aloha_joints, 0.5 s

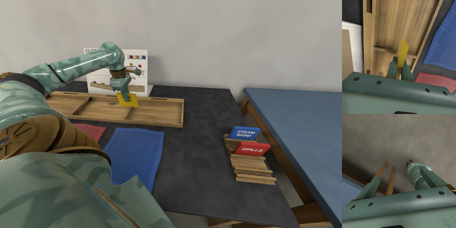R joints 83 117 -59 127 -115 121 -119, 265 -491 179, -1 0 -100, -100 -2 1, 110. L joints 112 101 -95 102 130 -118 -10, 352 571 107, 1 -1 -100, -78 -63 0, 11. Torso joints 255. Base. Head 45 43. Camera 161 58 454, 52 51 -68, 70 -71 0
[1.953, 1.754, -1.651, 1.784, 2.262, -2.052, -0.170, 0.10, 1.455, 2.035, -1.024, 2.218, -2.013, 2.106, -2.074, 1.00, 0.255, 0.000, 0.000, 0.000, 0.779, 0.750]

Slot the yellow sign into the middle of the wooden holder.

[1.958, 1.694, -1.655, 1.344, 2.217, -2.041, -0.558, 0.00, 1.454, 2.035, -1.020, 2.217, -2.013, 2.109, -2.075, 1.00, 0.254, 0.000, 0.000, 0.000, 0.776, 0.751]
